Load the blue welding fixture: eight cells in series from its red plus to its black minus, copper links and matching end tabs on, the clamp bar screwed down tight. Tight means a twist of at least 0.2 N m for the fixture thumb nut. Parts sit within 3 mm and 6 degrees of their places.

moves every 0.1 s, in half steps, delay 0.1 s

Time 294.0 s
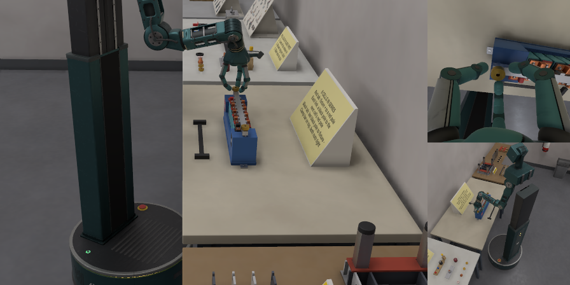C526 R532677736501600499488499401039t500470652i525514652m478512652e465626727

hold
hold
hold
hold
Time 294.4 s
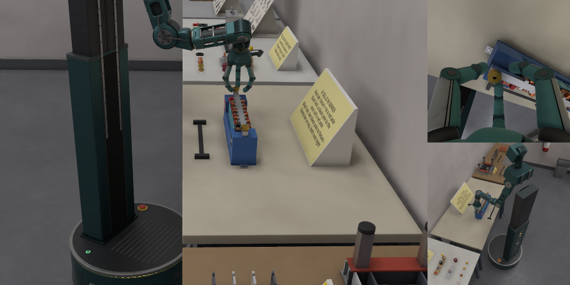C526 R532676736500600500500500400041t500470652i525514652m475514652e467626726

R495502503500494500500
R492504507500490500500
R492504507500492500500
Rt500502500i498499500m502499500
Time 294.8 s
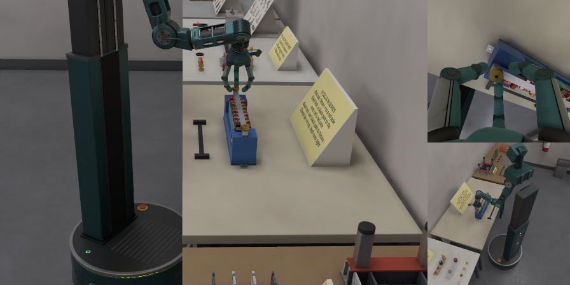C526 R531677737500600500505500400042t500470652i525514652m475514652e466626727

Rt500504500i497498500m504498500
Rt500504500
Rt500504500i496498500m504498500
Rt500504500i496498500m504498500
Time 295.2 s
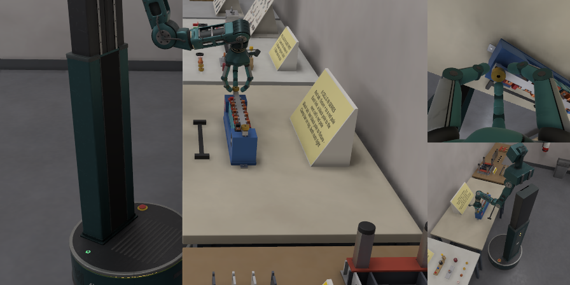C526 R531677737500600500505500400034t500475652i522513652m478512652e466626727

Rt500504500m504498500
Rt500504500i496498500m504498500
Rt500504500i496498500m502499500
Rt500504500m500500499
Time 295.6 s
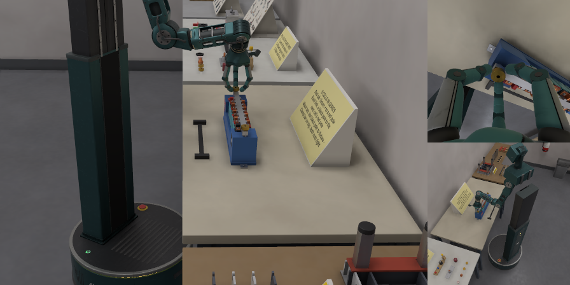C526 R531677737500600500505500400026t500479652i518511652m481511653e466626727

Rt500499500i496498500
Rt500499500i496498500
Rt500505498i495497498m506497498
Rt500515494i484491491m517490492
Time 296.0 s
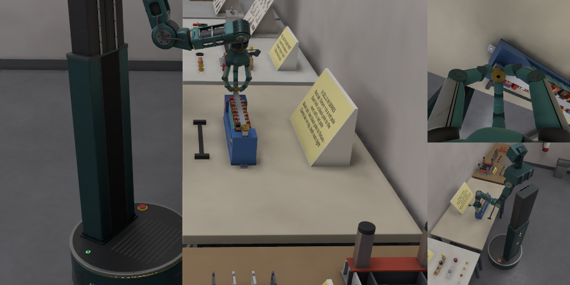C526 R531677737500600500505500400024t500479652i515509653m481511652e466626727

Rt500517493i482490489m519489490
R500498500500504500500t500518492i480488487m521488488
R500498500500520500500t500518491i478488486m522487487
R500498500500540500500
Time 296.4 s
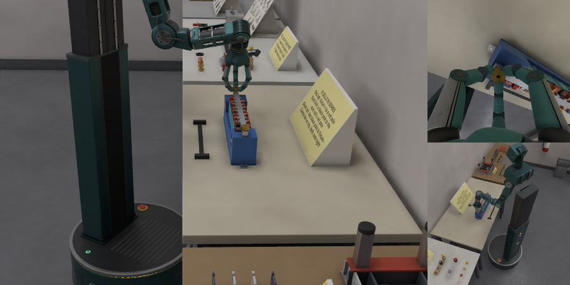C526 R531677737500600500502500400020t500482652i515508652m483510652e465626727

R500498500500550500500i478487485
R500498500500552500500t500519490m523487486
R500498500500552500500i477487484
R500498500500552500500
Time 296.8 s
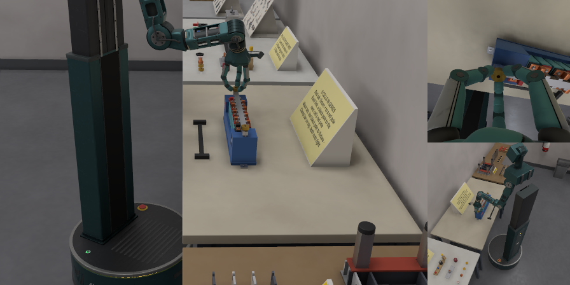C526 R531677737500600500468500405020t500482652i515508652m483510651e460627727

R500498500499552498500
R500498500499550498500t500518491i478488486m522488487
R500498500499552498500
R500498500500548500500t500519490i477487484m524487485
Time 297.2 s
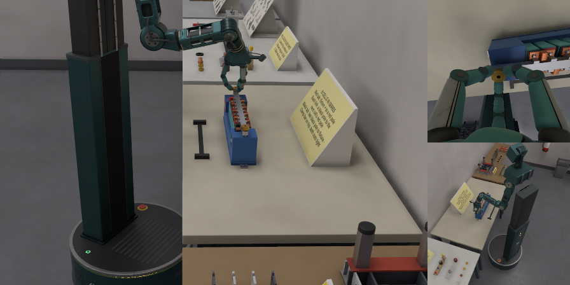C526 R531677737500600500435500424020t500482652i514508652m483510652e454628729

R500498500502530499500t500521488i474485482m527486483
Rt500524487i472484479m530484480
R500498500499502498500t500524485i470483477m531484478
Rt500524486m531484478
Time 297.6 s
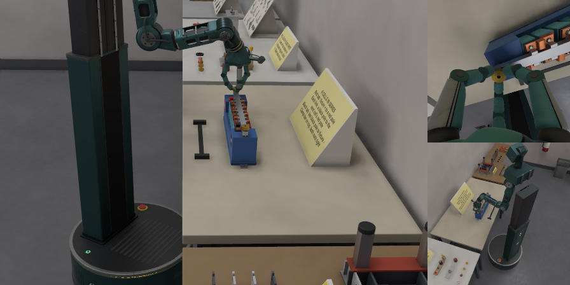C526 R531677737500600500423500437019t500483652i514508652m483510651e452628729

Rm531484478
Rm531484478
Rm531484478
R498496501m531484478
Rm531484478
Ri470483477m531484478
Ri470483477m531485478
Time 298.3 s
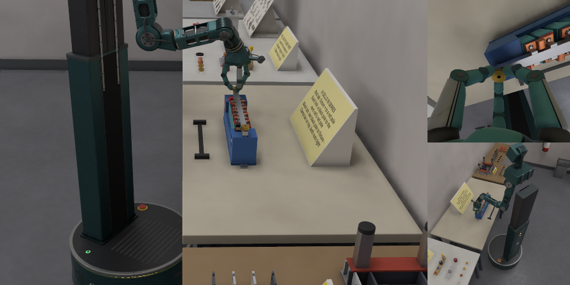C526 R531677737500600500423500437019t500483651i514508652m483510651e452628729

Ri470484477m531485478
Rm531485478
R497496499500512500500i470484477m531485478
R497496499500534500500i470484477m531485478
R498496501500548500500i470484477m532485478
R498496501500552500500m532485478
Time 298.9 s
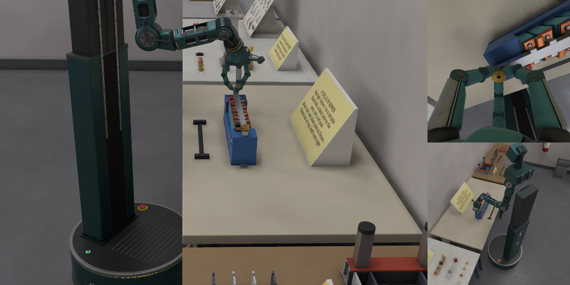C526 R531677737500600500414500449019t500483651i514508651m483510651e450629729

R498496501500542500500i470484477m532485478
R498496501500522500500i470484477m532485478
Ri470484477m532486478
Ri470484478m532485478
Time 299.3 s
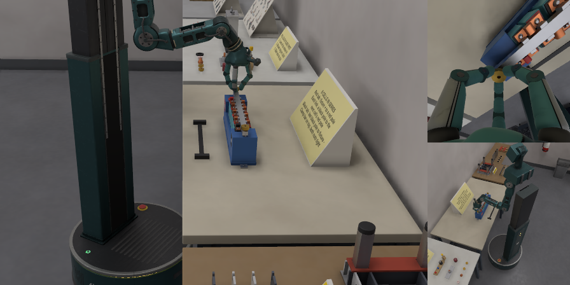C526 R531677736500600500405500470018t500483651i514508651m483510651e449629729

Ri470484478m533486478
Rt500512494i484492491m518492491
Rt500501500i499500500m501500500
Rt500499500i501500500m499500500
R497496504t500499500i501501500m499501500
R496498502500502500500t500498499i501501499m499501499
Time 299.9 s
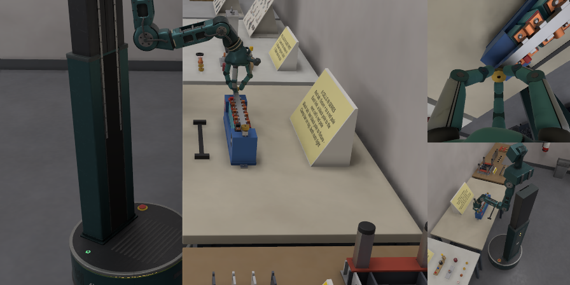C526 R531677737500600500405500470023t500481652i516509652m481511652e449629729

R498500501t500498499i501501499m498501499
Rt500491500i508505499m493504500
Rt500490501i510506500m495503501
Rt500493501i508504500
